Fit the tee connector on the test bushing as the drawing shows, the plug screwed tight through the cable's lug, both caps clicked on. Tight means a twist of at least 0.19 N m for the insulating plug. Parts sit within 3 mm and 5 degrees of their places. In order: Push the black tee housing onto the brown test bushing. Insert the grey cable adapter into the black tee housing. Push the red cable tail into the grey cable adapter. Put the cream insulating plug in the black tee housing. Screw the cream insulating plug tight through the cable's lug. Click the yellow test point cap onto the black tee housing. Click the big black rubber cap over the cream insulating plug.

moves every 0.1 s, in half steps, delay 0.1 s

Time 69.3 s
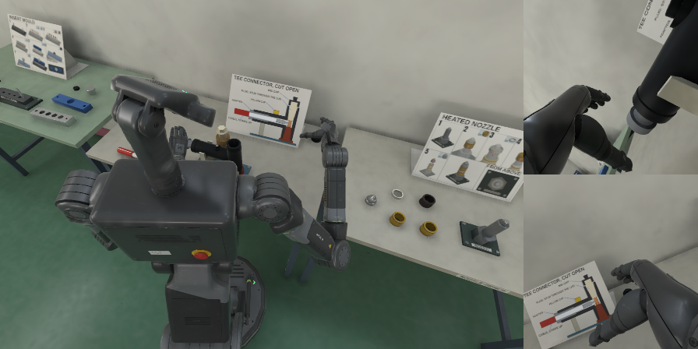C552 R556669439447545572576487564096t515488623i521606624m504606625r487607622l472604602e559696324 L413711460460555573475571434096t515512623i521394624m504394625r487393621l473399604e374712349

L489502503497500501500t500490501i500505501m500507500r500506500l500505503
L474506506492500502500t500484501i500511501m500512500r500512500l500510505
L453512510485502505500t500485501i500512501m500513501r500513500l500510505
L432518514478502506500t500488500i500512500m500513500r500513500l500510504e444478513
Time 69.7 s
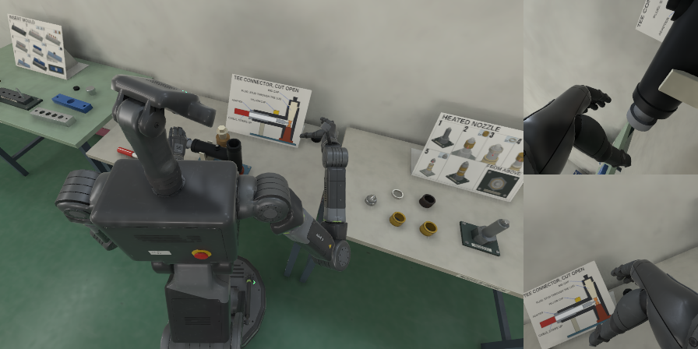C552 R556669439447545572576487564096t515488623i521606624m504606625r487607622l472604602e559696324 L411712460459556572475569432088t515503624i521400625m504401625r487399621l472402606e372711349

L416524518473502507500t500487500i500512500m500512500r500513500l500511502e429470519
L408526518470502508500t500487500i500511500m500512500r500513500l500512501e425462521
L406524519468502507500t500494500i500512500m500511500r500512500l500509500
L407524517467502509500t500497500i500505500m500505500r500505500l500503499
